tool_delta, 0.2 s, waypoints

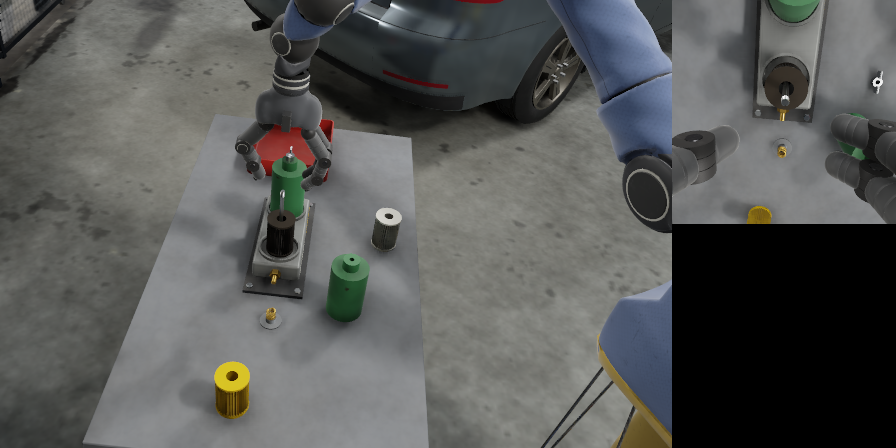R -25 678 914, -2 100 -1, 100 2 -4, 65, tips 0 -45 171, 15 43 173, -15 43 173. Base. Camera 928, 7 65 76, 99 -10 0

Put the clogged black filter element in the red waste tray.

R519500566499501501499t500501500i500500500m500499500 B500500500
